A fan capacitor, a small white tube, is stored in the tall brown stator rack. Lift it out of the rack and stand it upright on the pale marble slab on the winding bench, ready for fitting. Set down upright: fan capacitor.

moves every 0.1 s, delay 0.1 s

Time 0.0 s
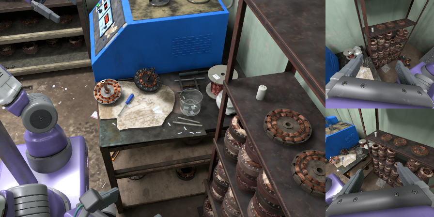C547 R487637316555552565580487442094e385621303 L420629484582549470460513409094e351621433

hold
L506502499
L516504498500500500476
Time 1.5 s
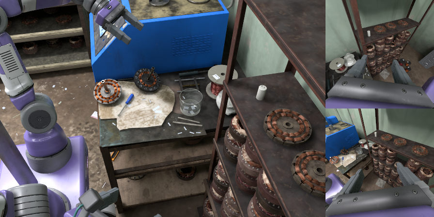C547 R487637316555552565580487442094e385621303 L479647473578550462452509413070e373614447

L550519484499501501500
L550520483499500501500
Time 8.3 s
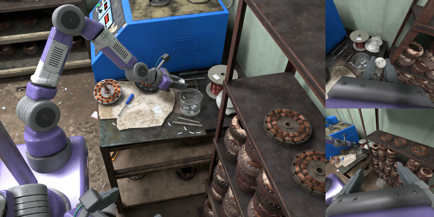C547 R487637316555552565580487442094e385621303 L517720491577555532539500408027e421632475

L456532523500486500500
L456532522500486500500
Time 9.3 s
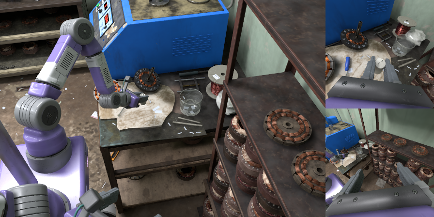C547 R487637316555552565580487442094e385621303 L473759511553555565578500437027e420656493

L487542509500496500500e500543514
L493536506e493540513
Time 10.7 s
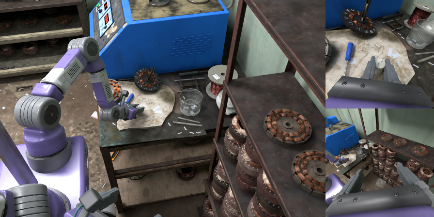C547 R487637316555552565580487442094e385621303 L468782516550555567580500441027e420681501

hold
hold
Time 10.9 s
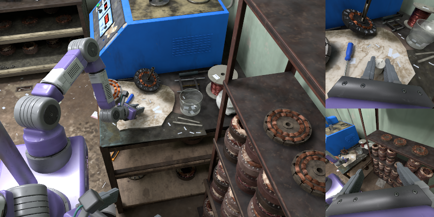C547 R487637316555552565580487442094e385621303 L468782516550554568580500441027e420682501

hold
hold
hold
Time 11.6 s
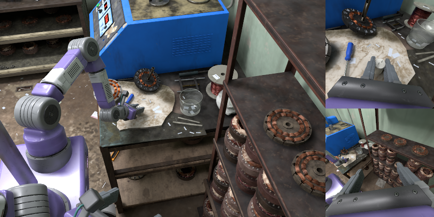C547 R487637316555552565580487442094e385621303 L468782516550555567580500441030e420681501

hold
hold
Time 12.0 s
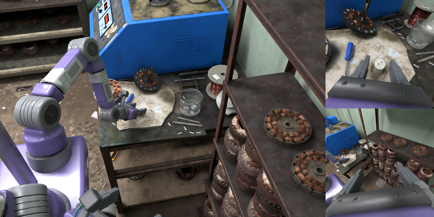C547 R487637316555552565580487442094e385621303 L468782516550555567580500441056e420681501

L495494493
L491489488
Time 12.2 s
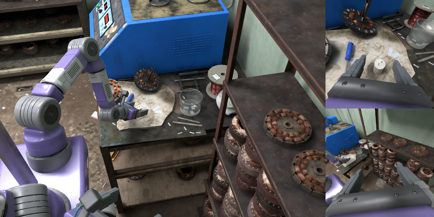C547 R487637316555552565580487442094e385621303 L468781515550555567580500441084e419681501

L487485483
L486483482
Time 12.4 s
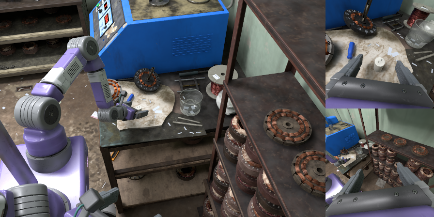C547 R487637316555552565580487442094e385621303 L466779513550555567580500441094e419680501

L488484484
L491487488
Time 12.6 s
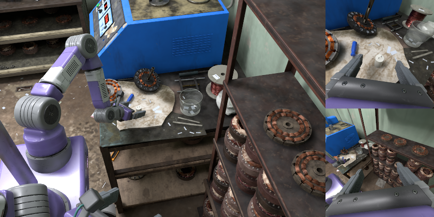C547 R487637316555552565580487442094e385621303 L463775509550555567580500441094e418677501

L494490492
L496495495
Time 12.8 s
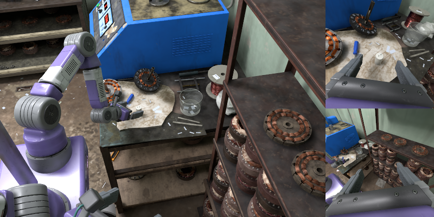C547 R487637316555552565580487442094e385621303 L461772506550555567580500441094e417675501

hold
L500500500
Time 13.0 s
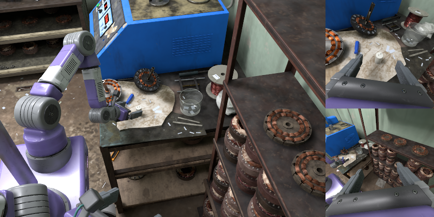C547 R487637316555552565580487442094e385621303 L460771505550555567580500441094e417674501

hold
hold
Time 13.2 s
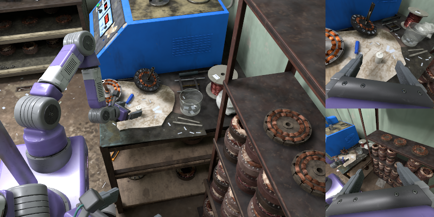C547 R487637316555552565580487442094e385621303 L460771505550555567580500441094e417674501

hold
hold
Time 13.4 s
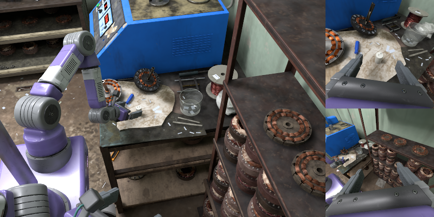C547 R487637316555552565580487442094e385621303 L460771505550555567580500441094e417674501

hold
hold
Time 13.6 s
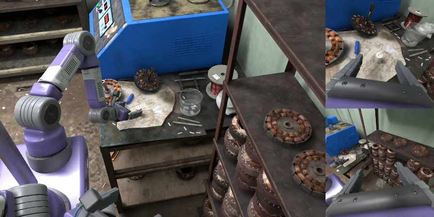C547 R487637316555552565580487442094e385621303 L460771505550555567580500441094e417674501

hold
hold
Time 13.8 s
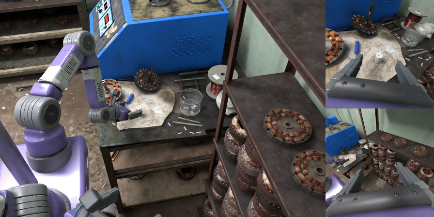C547 R487637316555552565580487442094e385621303 L460771505550555567580500441094e417674501

done
